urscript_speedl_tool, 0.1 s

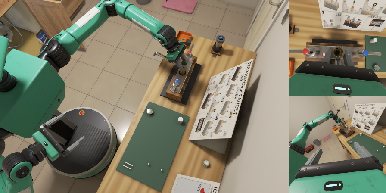R -337 757 248, 61 35 71, 68 23 -69, 110. L 138 973 660, 44 86 -27, -52 0 -85, 37. Base. Camera 1937, -7 90 44, 100 7 0

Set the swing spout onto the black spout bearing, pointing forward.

speedl(in_tool([0.000, 0.000, 0.000, 0.00, 0.00, 0.00]), a=5) # right
rq_move(0) # right
speedl(in_tool([-0.010, 0.000, 0.017, 0.00, 0.00, 0.00]), a=5) # left
rq_move(192) # left
set_base([0.000, 0.000, 0.00])
